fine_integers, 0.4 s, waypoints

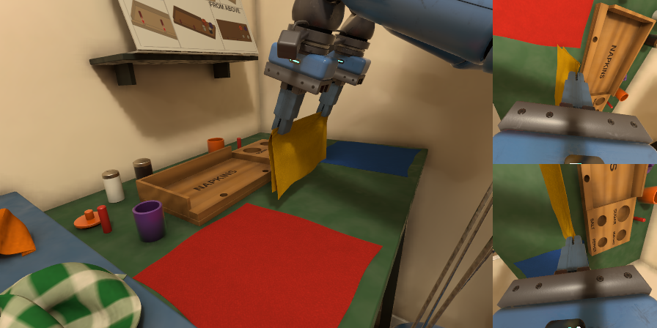R 400 -49 161, 35 0 -94, 94 0 35, 2. L 398 141 161, 34 0 -94, 94 1 34, 2. Base. Camera 170 531 249, 59 -74 -33, -79 -61 -6
39951,-4883,16099,20230,20310,3605,181,39826,14100,16141,20234,20365,3586,185,0,0,0

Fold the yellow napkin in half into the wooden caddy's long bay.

46615,-1260,17013,19402,19469,4860,0,46475,17767,17034,19415,19519,4950,117,3,0,1
